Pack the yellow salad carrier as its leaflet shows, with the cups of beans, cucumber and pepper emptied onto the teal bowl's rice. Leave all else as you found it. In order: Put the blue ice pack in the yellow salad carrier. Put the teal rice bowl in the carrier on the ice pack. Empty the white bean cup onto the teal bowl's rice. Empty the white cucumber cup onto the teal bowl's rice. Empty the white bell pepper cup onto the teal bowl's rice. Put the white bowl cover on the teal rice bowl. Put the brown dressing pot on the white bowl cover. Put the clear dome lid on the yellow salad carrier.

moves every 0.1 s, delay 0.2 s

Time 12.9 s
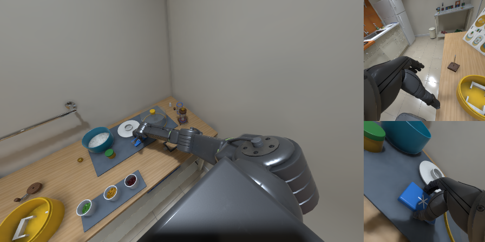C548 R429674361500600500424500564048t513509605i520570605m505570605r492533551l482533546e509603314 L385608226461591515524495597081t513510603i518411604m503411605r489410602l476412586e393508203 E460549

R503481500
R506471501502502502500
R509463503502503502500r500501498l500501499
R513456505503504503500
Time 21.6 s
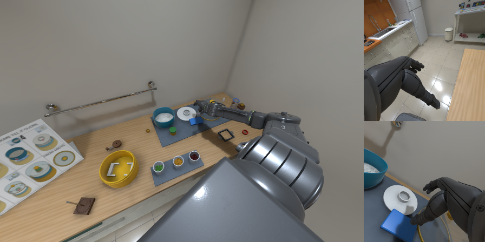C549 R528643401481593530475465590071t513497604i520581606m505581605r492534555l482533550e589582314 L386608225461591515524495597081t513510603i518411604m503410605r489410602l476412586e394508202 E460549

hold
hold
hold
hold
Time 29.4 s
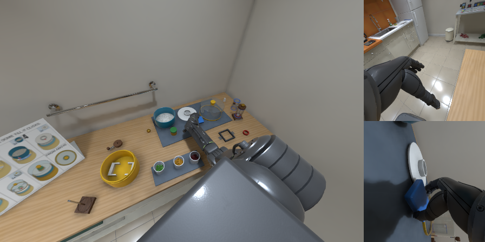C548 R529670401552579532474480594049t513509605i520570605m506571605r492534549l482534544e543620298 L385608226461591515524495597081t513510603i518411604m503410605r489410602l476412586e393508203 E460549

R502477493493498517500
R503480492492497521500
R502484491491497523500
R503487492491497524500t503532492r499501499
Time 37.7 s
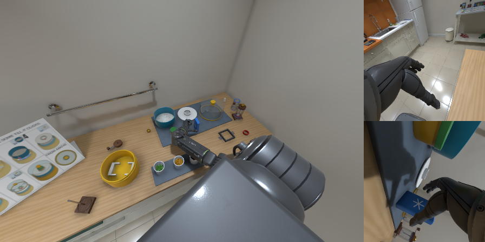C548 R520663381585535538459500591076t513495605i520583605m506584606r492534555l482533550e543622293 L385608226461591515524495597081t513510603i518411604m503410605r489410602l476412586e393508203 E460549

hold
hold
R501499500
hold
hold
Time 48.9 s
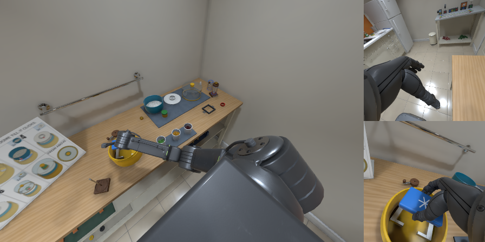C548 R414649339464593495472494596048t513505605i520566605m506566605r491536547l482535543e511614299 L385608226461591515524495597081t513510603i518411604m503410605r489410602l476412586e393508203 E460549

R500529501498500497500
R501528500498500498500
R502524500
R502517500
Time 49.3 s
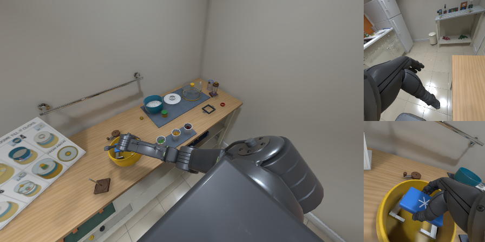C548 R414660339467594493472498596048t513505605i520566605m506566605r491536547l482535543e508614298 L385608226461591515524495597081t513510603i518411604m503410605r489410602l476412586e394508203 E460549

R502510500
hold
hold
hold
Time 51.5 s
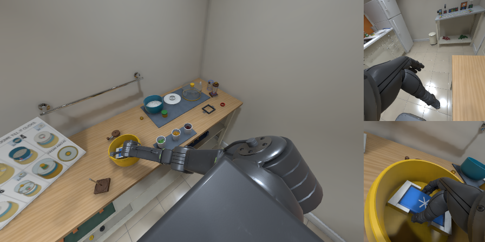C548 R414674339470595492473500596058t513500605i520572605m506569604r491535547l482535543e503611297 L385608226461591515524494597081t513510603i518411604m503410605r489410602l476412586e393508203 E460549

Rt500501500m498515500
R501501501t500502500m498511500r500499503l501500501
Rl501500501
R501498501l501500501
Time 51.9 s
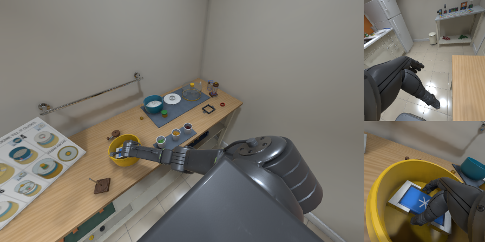C548 R414674339470595492474500596070t513499604i520579605m505583605r491534552l482533547e503611297 L385608226461591515524494597081t513510603i518411604m503410605r489410602l476412586e393508204 E460549

R502493501m499506500r500500502l500500501
R501484501m499502500l500500501
R502475500m501493500l500500501
R502467499m501491500l500500501
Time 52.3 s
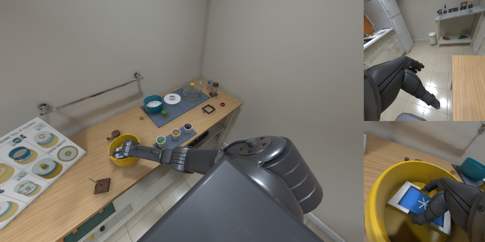C548 R414671339470595491474500596072t512499604i520579605m504588605r491533555l482533548e504612297 L385608226461591515524495597081t513510603i518411604m503410605r489410602l476412586e394508203 E460549

R502463499m501493500l500500502
R501464499
R501468500m500498500
R501475500
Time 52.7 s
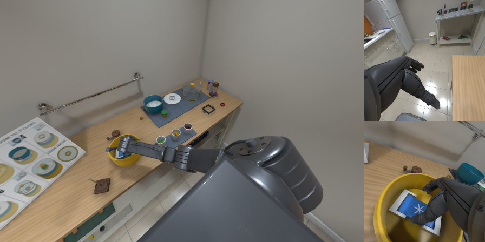C548 R414660339470595491474500596068t512499604i520579605m505580605r491533555l482533550e507612299 L385608226461591515524494597081t513510603i518411604m503410605r489410602l476412586e393508203 E460549

R501483500
hold
hold
R502498500
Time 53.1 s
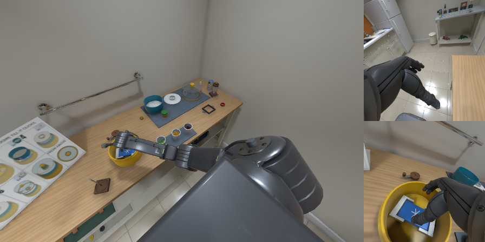C548 R414653339470595491474500596067t512499604i520579605m505579605r491533555l482533550e507612300 L385608226461591515524495597081t513510603i518411604m503410605r489410602l476412586e393508203 E460549

hold
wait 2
Rt500499500i499502500m500501500r500500501
Rt500496500i499505500m500503500r500498510l501499503
Rt500493500i498508500m499507501r499511535l501500521
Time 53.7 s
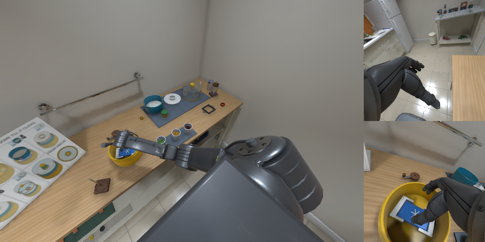C548 R414653339470595491473500596067t512499604i520580605m505579605r491533555l482533550e507612300 L385608226461591515524495597081t513510603i518411604m503410605r489410602l476412586e393508203 E460549

Rt500492499i498507499m498509500r497536545l498520538
Rt500494499r498557532l493550532
Rr499542512l494553513
Rm500502500r500523500
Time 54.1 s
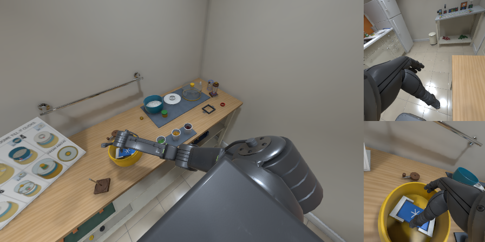C548 R414653339470595491474500596081t512491603i518589604m503588605r489565603l480552590e507612300 L385608226461591515524494597081t513510603i518411604m503410605r489410602l476412586e393508203 E460549

Rr500509499l500513495
Rt500503501i500498501m500496500r500499499l501492503
R503496502502500501500t500508501i500492501m500490500r500491499l500491504
R505492506504500503500t500511501i500488501m500488500r500489500
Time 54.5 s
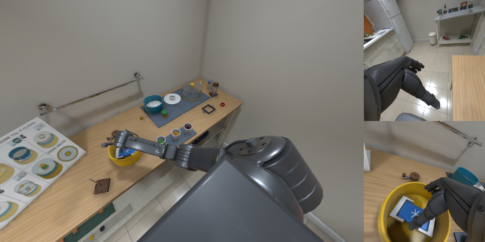C548 R414653339470595491474500596081t512490603i518588604m503589605r489588603l477584588e507612300 L385608226461591515524495597081t513510603i518411604m503410605r489410602l476412586e393508203 E460549

R509486515509500506500t500512500i500490500m500488500r500488500l500493502e514502508
R514481523513501508500t500512500m500488500r500488500l500488501e521503511
R518477533518501510500t500512500i500493499m500488500r500489500l500486501
R522475539521501511500t500513500i500490500m500488500r500488500l500489500
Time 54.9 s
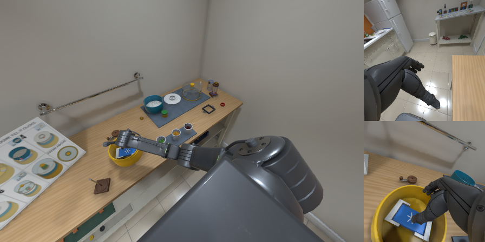C548 R416649344465594500474490596057t512504604i518575606m503573605r489572602l477571592e512613302 L385608226461591515524494597081t513510603i518411604m503410605r489410602l476412586e394508203 E460549

R524474544524502511500t500511500i500489500m500488500r500489500l500496500
R524474546524502509500t500509500i500489500m500495500r500495500l500497500
R524474547523503506500t500503500i500494500m500496500r500497500
R524474548522503504500t500503500i500495500
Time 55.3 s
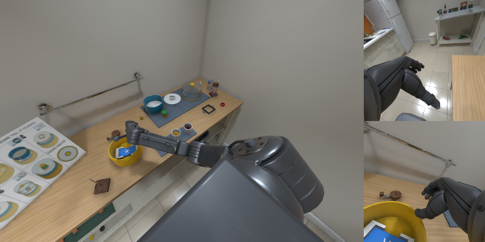C548 R423640360454585525479462590031t512518605i517563606m503560605r489559602l477561592e521614305 L385608226461591515524495597081t513510603i518411604m503410605r489410602l476412586e393508203 E460549

R524474549521504502500t501508498i500495499m500496499e512492515
R524475549519504500500t500501500i500498500m500499500
R524476550517504498500t500499500
R524477550515504496500i500501500
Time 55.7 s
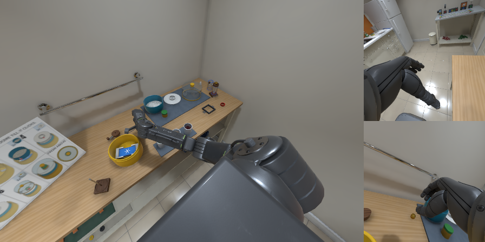C548 R431630378453575547483440578021t513523604i517557605m503557605r489558602l476560592e526612310 L385608226461591515524495597081t513510603i518411604m503410605r489410602l476412586e393508203 E460549

R524477551512503494500t500499500
R524478551510503492500
R524478552507503491500
R524479551504502490500e499473526
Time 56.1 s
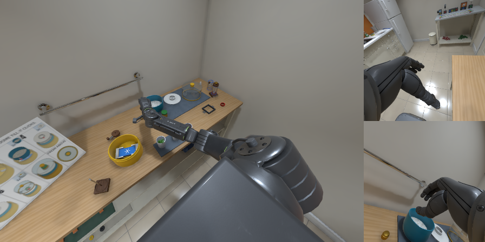C548 R439623396460569560482429568024t512521604i517558605m503557605r489558602l476560592e528607317 L385608226461591515524495597081t513510603i518411604m503410605r489410602l476412586e393508203 E460549

R522481548502502490500e499471526
R520484542500501490500e497471523
R515488531499501492500e495478516
R511491520499500495500e496484511
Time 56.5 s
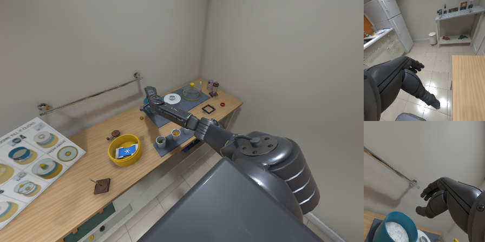C548 R447616414470571564474430566024t512521604i517558605m503557605r489558602l476560592e528597325 L385608225461591515524495597081t513510603i518411604m503410605r489410602l476412586e393508203 E460549

R506495509
hold
hold
hold
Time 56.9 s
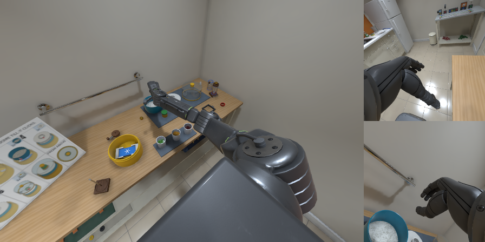C548 R450614419473573563471432567024t512521604i517558605m503557605r489558602l476560592e527594328 L385608225461591515524495597081t513510603i518411604m503410605r489410602l476412586e393508203 E460549

hold
hold
hold
R500499498
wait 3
R501500499
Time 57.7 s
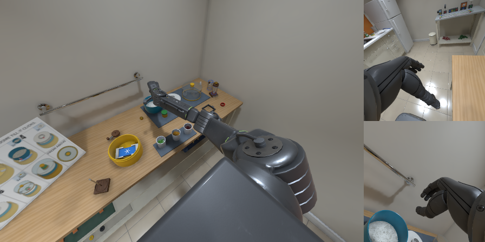C548 R450614419473573563471432567024t512521604i517558605m503557605r489558602l476560592e527594328 L385608225461591515524495597081t513510603i518411604m503410605r489410602l476412586e393508203 E460549

R501503499e497503500 L501503499e500504501
R501509499e497509500 L501509499e500511501
R501517499e497517500 L501518499e500519501
R501524499e497523500 L500525499e499525503
R501530499e496526499 L500531499e497530505
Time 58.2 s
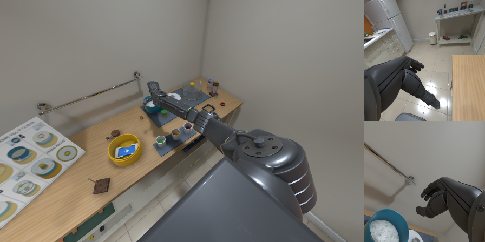C548 R450615419473573563471432567024t512521604i517558605m503557605r489558602l476560592e527594328 L385608225461591515524495597081t513510603i518411604m503410605r489410602l476412586e393508203 E460549

R501528499e496525499 L501528499e498528504
R501525499e497524499 L501525499e499526502
R501522499e497523500 L501523499e500524501
R501521498e498523501 L501522499e500524500
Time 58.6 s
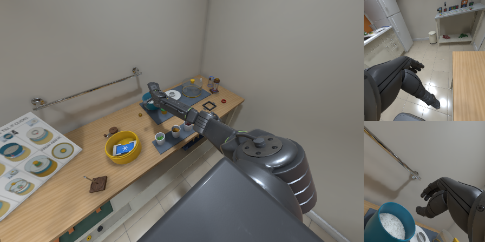C548 R450616419473573563471432567024t512521604i517558605m503557605r489558602l476560592e527594328 L385610225461591515524495597081t513510603i518411604m503410605r489410602l476412586e393509204 E460549

R500522499e497523501 L501523499e500524501
R500523499e497524500 L501524500e500525501
R501525499e497525500 L501525500e500526502
R501524499e498525500 L501524499e500525501
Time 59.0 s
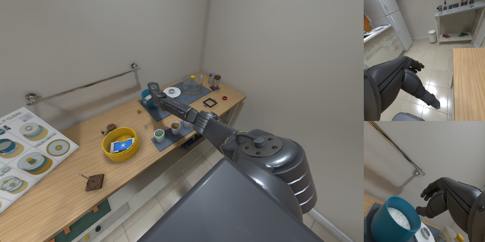C548 R450616419473573563471432567024t512521604i517558605m503557605r489558602l476560592e526594328 L385610225461591515524495597081t513510603i518411604m503410605r489410602l476412586e392509204 E460549

R501524499e498524500 L501524499e500525500
R501522499e498523501 L501522499e501524499
R501518499e500522502 L500519499e502522497
R501510499e500515502 L500511499e502514497
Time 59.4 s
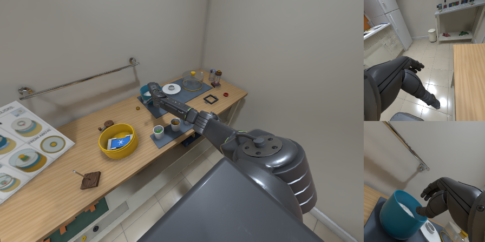C548 R450616419473573563471432567024t512521604i517558605m503557605r489558602l476560592e527594328 L385609225461591515524495597081t513510603i518411604m503410605r489410602l476412586e393509204 E460549

Re499508501
hold
hold
hold
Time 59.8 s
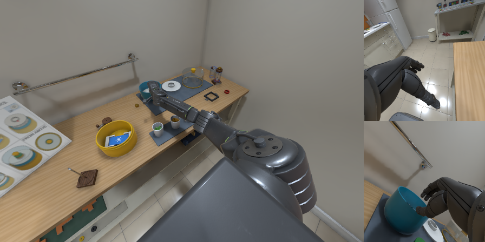C548 R450614419473573563471432567024t512521604i517558605m503557605r489558602l476560592e527594328 L385607225461591515524495597081t513510603i518411604m503410605r489410602l476412586e393508202 E460549

R501501499
R500504499
R500507500
R499514501 L501500499
R499520502
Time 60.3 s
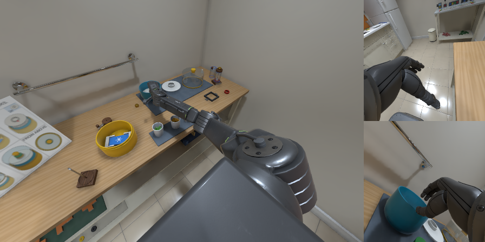C548 R450615419473573563471432567024t512521604i517558605m503557605r489558602l476560592e526594328 L385608225461591515524495597081t513510603i518411604m503410605r489410602l476412586e393508203 E460549

R499522502499500499500
R499520502t500502500i500498500m500497500r500497500l500497500
R499513501t500504500i500496500m500495500r500494500l500495500
R500508501i500495500m500495500l500494500
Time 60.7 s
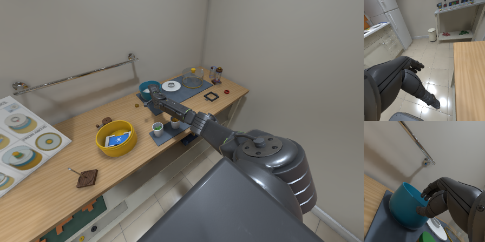C548 R449623420473574562471432568023t512521604i517557605m503557605r489558602l476559592e522595326 L385608225461591515524495597081t513510603i518411604m503410605r489410602l476412586e393508203 E460549

Rt500504500i500501500m500495500r500499500l501494500
R501501499t500503500i500501500m500495500l501494500
Rt500503500m500495500l500494500
Rt500503500m500497500l500499499
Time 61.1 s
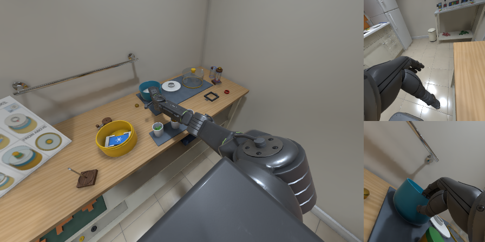C548 R449625421473574562471432568015t513525604i517556605m503551605r489555603l477553592e520595326 L385608225461591515524495597081t513510603i518411604m503410605r489410602l476412586e393508203 E460549

Rt500504500m500500499
hold
Rt500504500
Rt500503500
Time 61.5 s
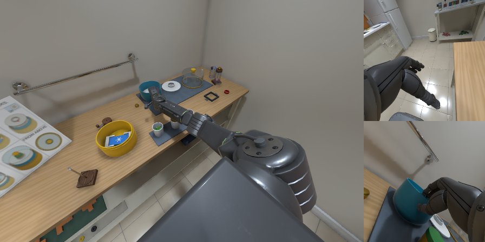C548 R449625421474574562471432568010t513530604i518556605m503550605r489555603l476552591e520595326 L385608225461591515524495597081t513510603i518411604m503410605r489410602l476412586e393508203 E460549

Rt500503500
Rt500503500
Rt500503500
Rt500503500
Rt501514494i500491498m500495498r501496499
Rt504529483i499482494m501491496r501494498l501499500
Rt507537471i499476489m501486493r501492497l501497500
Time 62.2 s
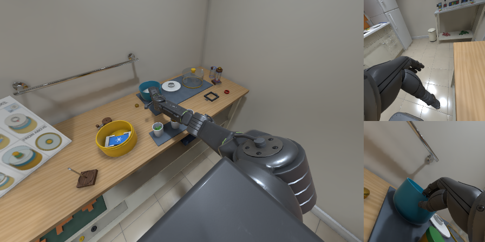C548 R449625421474574562471432568005t513535604i518556605m503551605r489556603l476552591e520595326 L385608225461591515524495597081t513510603i518411604m503410605r489410602l476412586e393508203 E460549

Rt506534474
Rm500485493r500492497l501496499
R501498499501500501500l501495499
R501498499
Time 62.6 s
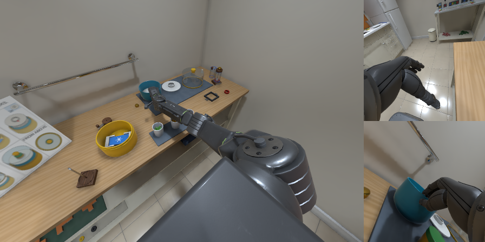C548 R449625421474574562470433568000t515540602i518553605m504549605r490554602l477552592e520595326 L385608226461591515524495597081t513510603i518411604m503410605r489410602l476412586e393508203 E460549

Rt503530478i498479491m501487493
hold
Ri497480491
Rt500525484i494486494m500490494r501494498l500499500
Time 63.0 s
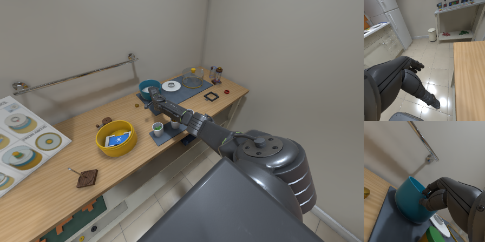C548 R449625421474574562471433568000t516540602i522551605m503548605r489553602l477549591e520595326 L385608225461591515524495597081t513510603i518411604m503410605r489410602l476412586e393508203 E460549

R502497499t501523486i494487494
R502496499
hold
hold
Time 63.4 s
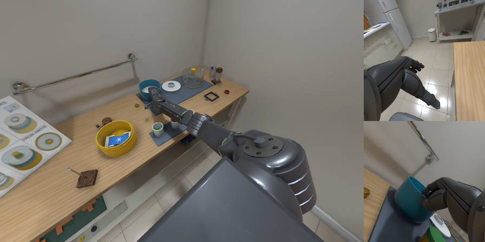C548 R449625421474574562471433568000t514540602i518552605m503548605r490553602l477547591e520595325 L385608225461591515524495597081t513510603i518411604m503410605r489410602l476412586e393508202 E460549

hold
R502495498
R501492497
R501488494501499500500t501522487
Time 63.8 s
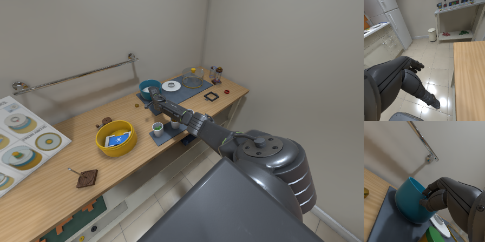C548 R449625421474574562471433568000t514540602i518552605m503548605r490553602l477547591e520595326 L385608225461591515524495597081t513510603i518411604m503410605r489410602l476412586e393508202 E460549

R500483490501498500500t502526484i499482493m502488494
R499480481501496501500t503530480i499480491m502487493r500494498
R498476473501494501500t504533477i499477490m501486492r500493498l500499500
R495475461501490501500e533502503
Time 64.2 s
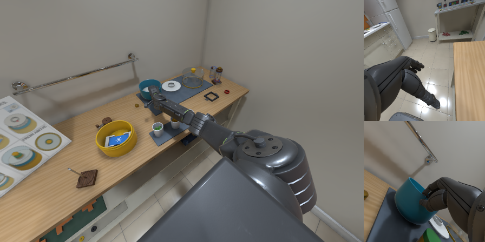C549 R449622419473574561470433568000t514540602i517553605m504548605r490553602l477547591e525595326 L385608225461591515524495597081t513510603i518411604m503410605r489410602l476412586e393508202 E460549

R493475452501488500500i501478490e535500503
R492476444501486500500t502533476i498479490r501493497e535500502
R492478440501485500500e532499501
R491479438501484501500e529498500
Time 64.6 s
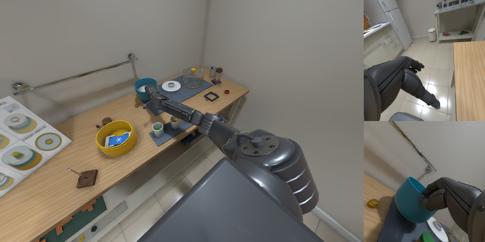C548 R446614405466574558462433564000t515540602i517551605m507548605r489552602l477546591e537596327 L385608225461591515524495597081t513510603i518411604m503410605r489410602l476412586e393508202 E460549

R491479437501483501500
R490480437501483501500
R490480436501483501500
R490482436500483501500
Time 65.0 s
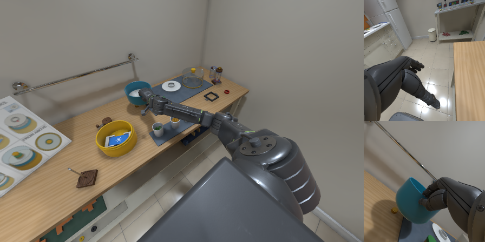C548 R443607384456574550451433556000t515540602i517551605m507548605r490551602l477546591e547595328 L385608225461591515524495597081t513510603i518411604m503410605r489410602l476412586e393508203 E460549

R491485436500483501500t501532477m497486491r500494498l501501500
R490488436501483501500e506497501
R490491436501484501500
R490494438501484501500
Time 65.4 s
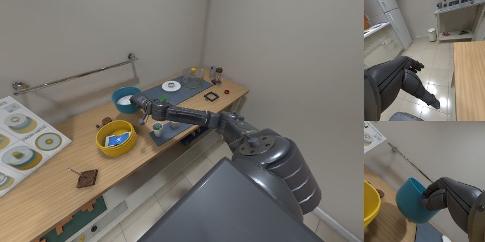C548 R439602362447575540441433545000t515540602i516551605m506548605r490551602l478546591e551594328 L385608225461591515524495597081t513510603i518411604m503410605r489410602l476412586e393508203 E460549

R491498441500485501500
R492500449500486501500
R493502457500488501500
R495502469501491501500
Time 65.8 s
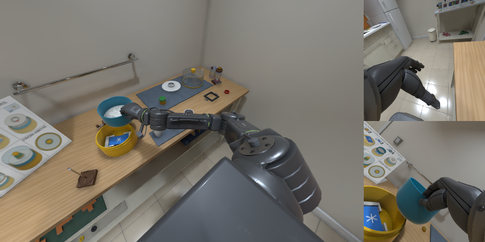C548 R435601340441575530433434534000t514540602i516551605m505548605r489551602l478546591e551595327 L385608225461591515524495597081t513510603i518411604m503410605r489410602l476412586e393508203 E460549

R497502478501494501500
R499501488
R501501494
R501500497t501531478i501479489r501493497
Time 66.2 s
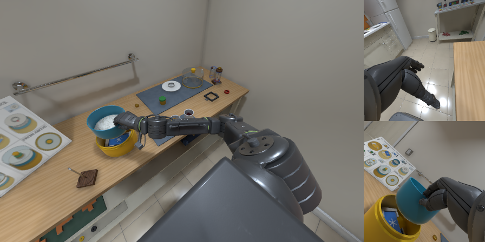C548 R433602330438575524430434527000t514540602i516551605m505548605r489551602l478546591e550596326 L385608226461591515524495597081t513510603i518411604m503410605r489410602l476412586e393508203 E460549

hold
R501498499501500502500
hold
hold
